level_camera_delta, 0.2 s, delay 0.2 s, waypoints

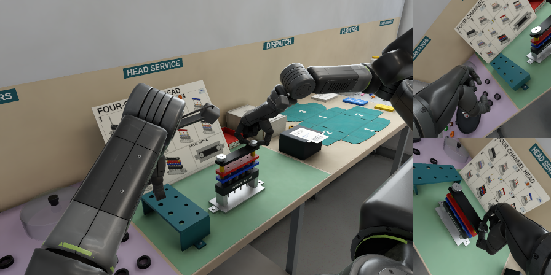R 120 395 768, 0 100 0, -93 0 38, 9, tips 14 30 106, 18 63 107, 6 45 62, -10 43 56, -22 42 51. L -119 336 478, 0 100 0, 51 0 -86, 16, tips 17 -25 106, 17 -69 107, 6 -43 74, -10 -41 66, -22 -39 60. Base. Camera 1390, -2 43 90, 100 4 0

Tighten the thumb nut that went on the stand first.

R498500498501513500491t508518491i502485493m500500500r500499500l500500500 L499500500500500500501t500500500i500500500m500500500r500500499l500500500 B500500500
